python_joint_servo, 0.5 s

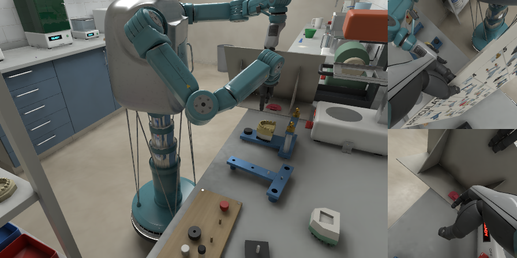R joints 43 27 -36 101 63 -82 -24, 466 -98 990, -1 0 -100, 35 94 0, 39, tips 15 9 124, 15 84 125, 7 44 74. L joints 95 12 -75 78 86 -100 -45, 494 63 1143, 25 51 -82, 25 79 57, 0, tips 15 -40 124, 24 -52 126, 7 -52 125. Torso joints 385. Base. Camera 310 -999 1399, -12 85 -52, 99 14 -1
right.servo_j([0.752, 0.463, -0.633, 1.764, 1.093, -1.437, -0.424])
right.gripper.move(0.039)
right.move_thumb(0.015, 0.009, 0.124)
right.move_index(0.015, 0.084, 0.125)
right.move_middle(0.007, 0.044, 0.074)
left.servo_j([1.653, 0.204, -1.315, 1.355, 1.503, -1.744, -0.786])
left.gripper.move(0.000)
left.move_thumb(0.015, -0.040, 0.124)
left.move_index(0.024, -0.052, 0.126)
left.move_middle(0.007, -0.052, 0.125)
torso.move(0.385)
base.move(0.000, 0.000, 0.000)

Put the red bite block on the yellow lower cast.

right.servo_j([0.839, 0.308, -0.705, 1.516, 1.035, -1.363, -0.508])
left.servo_j([1.655, 0.204, -1.315, 1.357, 1.502, -1.746, -0.784])
left.move_thumb(0.016, -0.064, 0.113)
left.move_index(0.020, -0.039, 0.120)
left.move_middle(0.006, -0.041, 0.120)
